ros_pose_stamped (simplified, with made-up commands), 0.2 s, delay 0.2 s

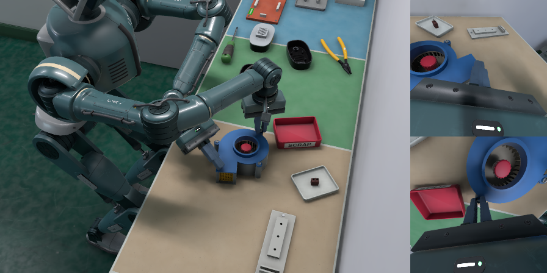R 546 -43 70, 0 0 -100, -88 -48 0, 8. L 470 -204 70, 77 -45 -46, -51 -86 0, 0. Base. Camera 688 -933 1062, -22 62 -76, 95 31 -2
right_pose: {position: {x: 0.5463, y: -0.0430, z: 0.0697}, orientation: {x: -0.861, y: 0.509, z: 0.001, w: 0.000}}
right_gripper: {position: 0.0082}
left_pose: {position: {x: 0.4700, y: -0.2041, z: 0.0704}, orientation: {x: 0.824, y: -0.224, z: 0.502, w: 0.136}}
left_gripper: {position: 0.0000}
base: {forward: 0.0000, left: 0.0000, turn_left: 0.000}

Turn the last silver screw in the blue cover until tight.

right_pose: {position: {x: 0.5465, y: -0.0441, z: 0.0697}, orientation: {x: -0.579, y: 0.816, z: 0.001, w: 0.001}}
right_gripper: {position: 0.0054}
left_pose: {position: {x: 0.4697, y: -0.2039, z: 0.0666}, orientation: {x: 0.827, y: -0.225, z: 0.497, w: 0.134}}
base: {forward: 0.0001, left: 0.0000, turn_left: 0.000}
